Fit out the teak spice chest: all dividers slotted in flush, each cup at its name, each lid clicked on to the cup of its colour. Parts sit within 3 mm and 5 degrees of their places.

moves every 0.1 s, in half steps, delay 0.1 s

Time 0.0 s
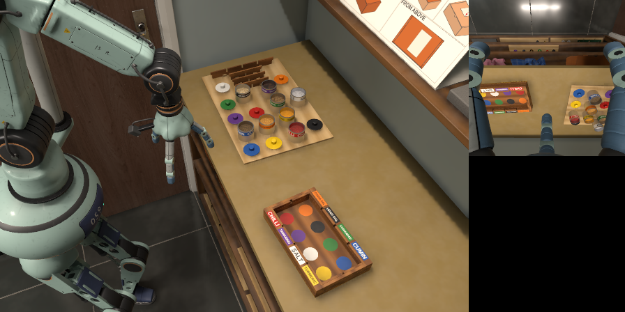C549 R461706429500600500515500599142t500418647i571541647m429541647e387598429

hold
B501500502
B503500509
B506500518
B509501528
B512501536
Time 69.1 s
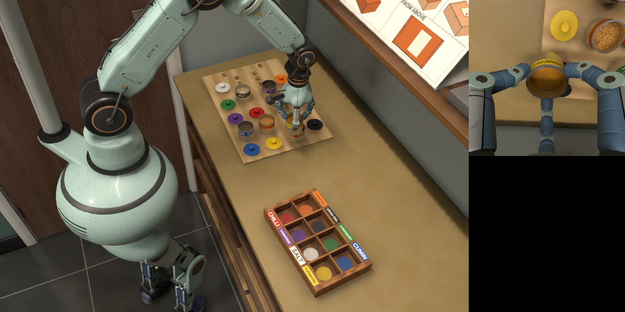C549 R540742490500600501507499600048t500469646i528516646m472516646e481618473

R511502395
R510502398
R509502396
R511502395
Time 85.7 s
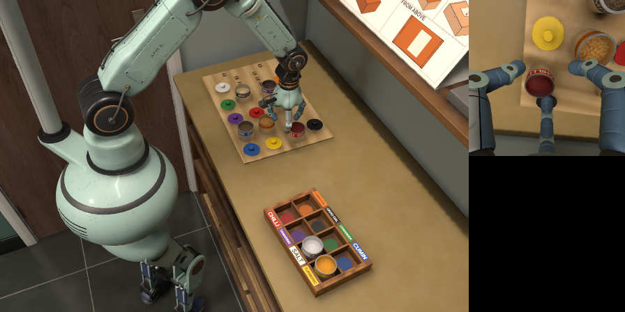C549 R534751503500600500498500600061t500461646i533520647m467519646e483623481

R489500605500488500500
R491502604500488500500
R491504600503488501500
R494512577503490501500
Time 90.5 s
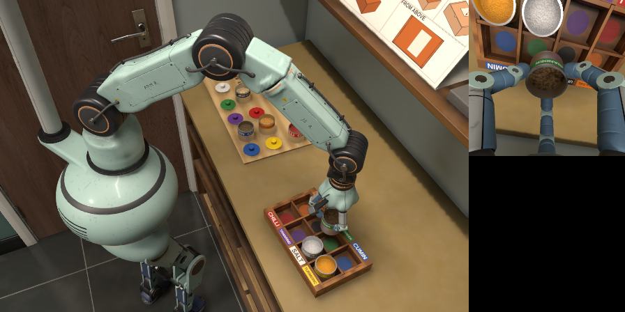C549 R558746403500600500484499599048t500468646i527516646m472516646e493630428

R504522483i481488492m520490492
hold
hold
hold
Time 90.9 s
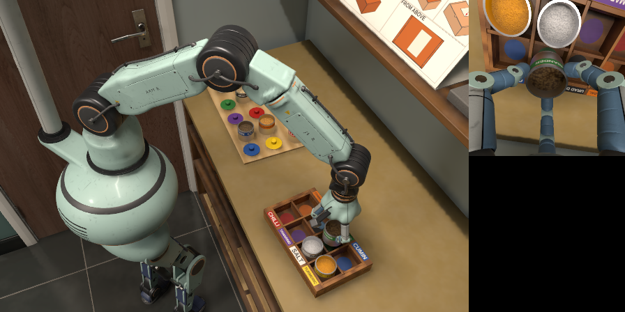C549 R559750400500600500484500599048t500468646i528515646m473516646e495634425

R501504502
R501510502
R501520502
R500528500
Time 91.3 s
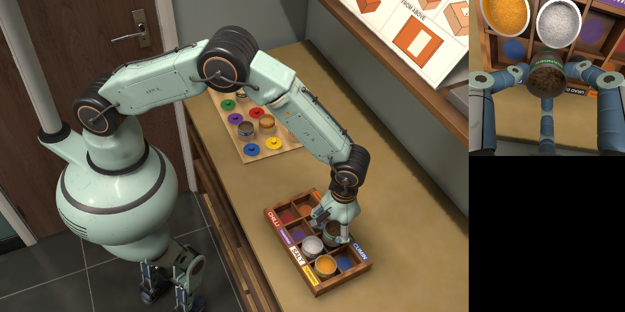C549 R559751400500600500484500599048t500468646i528515646m473516646e495635425

R500532500
R500530500
R500520500
R500510500
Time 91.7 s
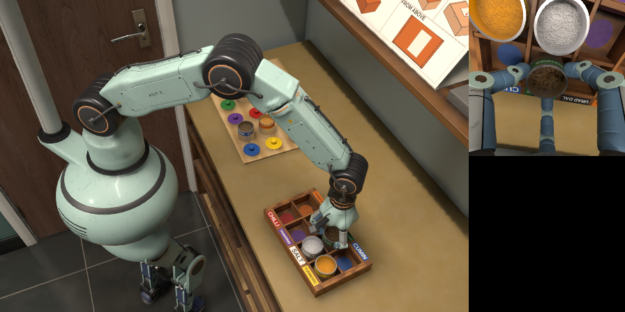C549 R559758400500600500484500599048t500468646i528515646m473516646e497639424

R500504500
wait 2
Rt500512496i485492494m515492494
R500498500t500504499i495497499m505497499
Rt500499500i501500500m499501500
Rt500497500i503501500m497502500
Rt500495500i504502500m496502500
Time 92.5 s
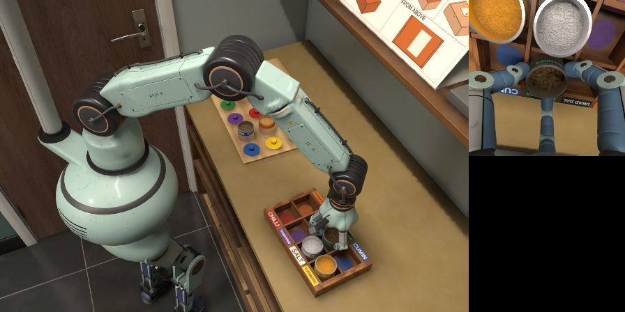C549 R559759400500600500484500599050t500467646i529516647m472517646e498639424

Rt500495500i505503500m496502500
Ri503503500
R498496501
R498480505
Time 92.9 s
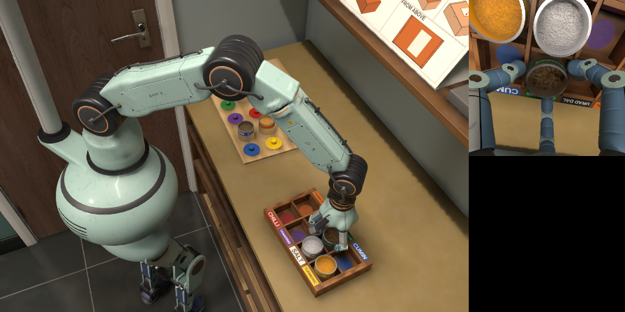C549 R559758400500600500484500599060t500461646i534519647m467519646e498639424

R497462514
R491464543500498500500
R483472577
R480486598500498500500
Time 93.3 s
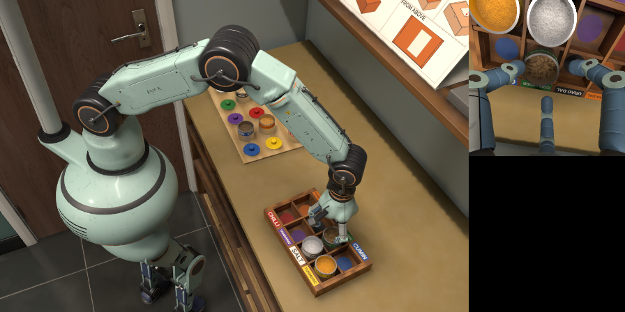C549 R558752405500600500483500599062t500461646i534520647m467519646e495634427

R478496604501498502500
R477500606501498502500
R478500605500496500500
R477500606
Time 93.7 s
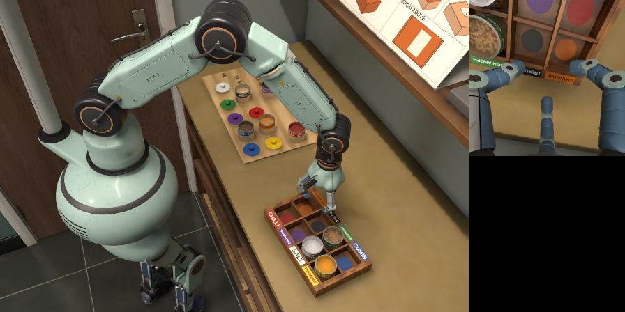C549 R553751427500600500482500598062t500461646i534520647m467519646e493627440

R477500606503498501500
R477500606503498501500
R478500604
R477502606500498500500
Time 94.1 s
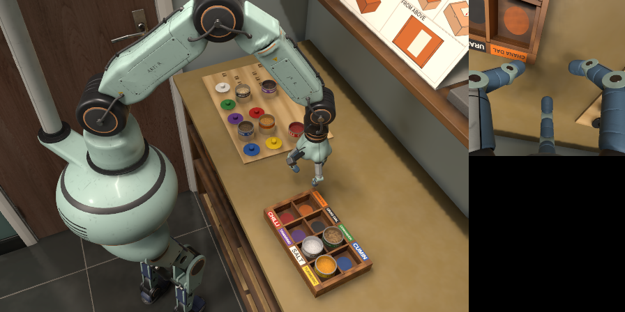C549 R548751451500600500479500598062t500461646i534520647m467519646e490623453

R477502606500496500500
R479500607
R478500605503498501500
R477500606503498501500
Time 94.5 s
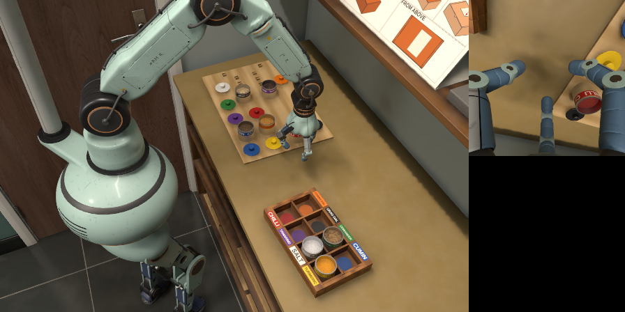C549 R543751475500600499478501597062t500461646i534520647m467519646e487622466

R477500606500496500500
R476500609
R477500606503498501500
R478500605503498501500
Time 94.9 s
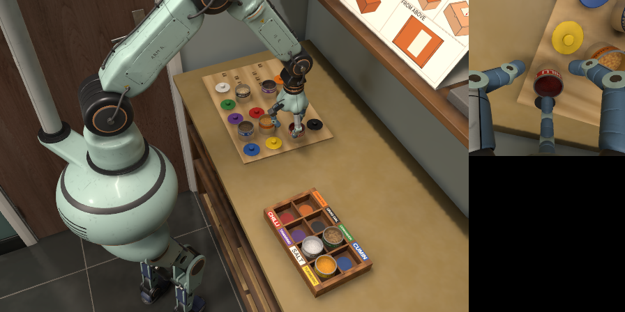C549 R537751498500600499476501597062t500461646i534520647m467519646e484623478

R477502606
R477502606500496500500
R477500606
R477500606502498499500
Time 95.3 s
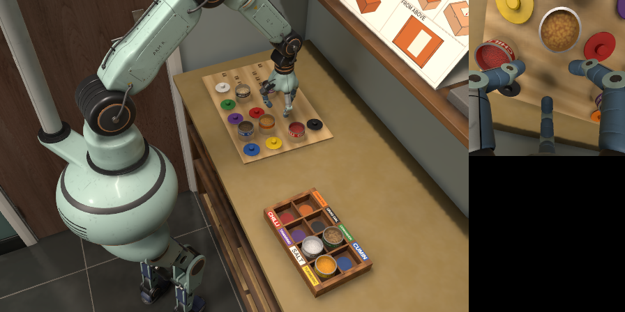C549 R532751522500600499474501597062t500461646i534520647m467519646e481627490

R477502608502498499500
R478502605
R480504598503498501500
R484512574
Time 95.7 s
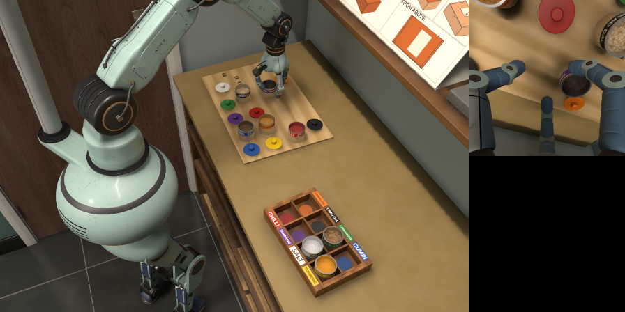C549 R527751545500600499473501596062t500461646i534520647m467519646e477633502

R490520548500498500500
R494514522
hold
R500500500
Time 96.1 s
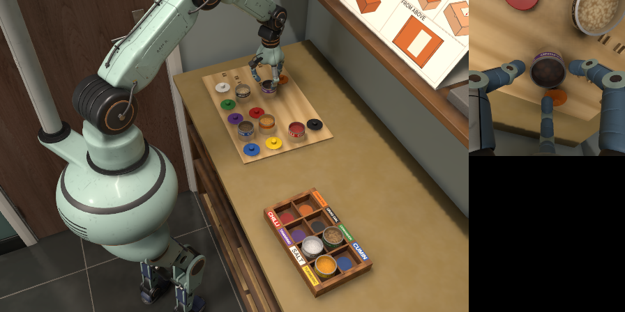C549 R524754557500600499471501596062t500461646i534520647m467520646e476639508

hold
R500504500
R500514500502500499500
R499526498t500505500i496497500m504497500
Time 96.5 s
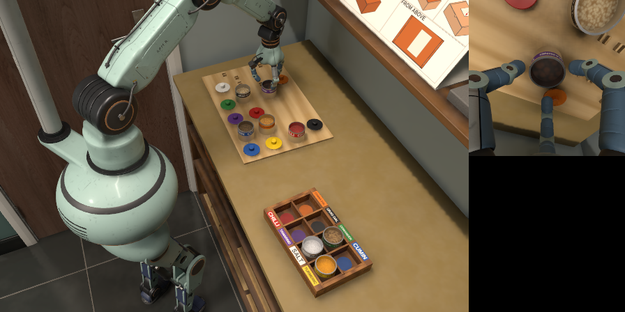C549 R524754557500600500471500596062t500461646i534520647m467520646e476639508

R499530498
R500524500t500505500i496497500
R501512502t500505500i496498500m504498500
R500504500t500505500i496498500m504498500
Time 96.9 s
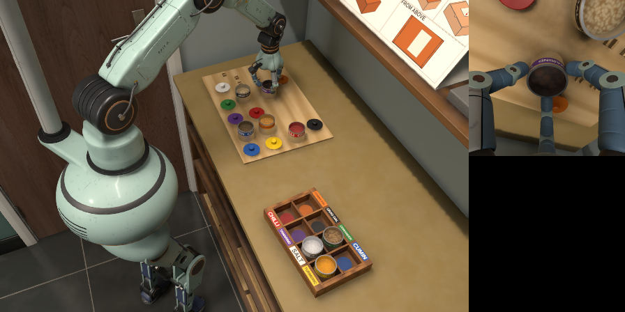C549 R524760557500600500471500596053t500466646i530517647m470517646e477642509

Rt500502499i497498499m503499499
Rt500508497i489493496m511494496
Rt500514495i481489492m518489492
Rt500516494i479488491m520488491
R500496500
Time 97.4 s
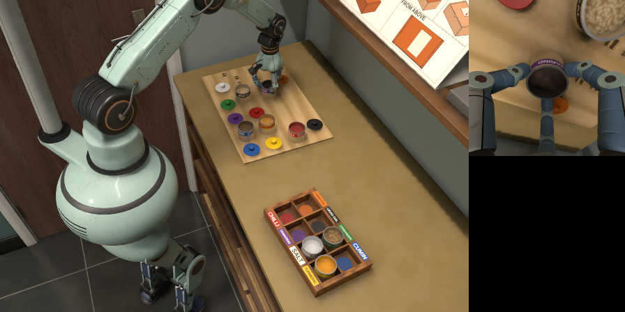C549 R524760557500600500471500596048t500468646i529516646m472516646e477642509

R500476500
R501454497t500515495
R502440480502504499500
R504438455501508502500
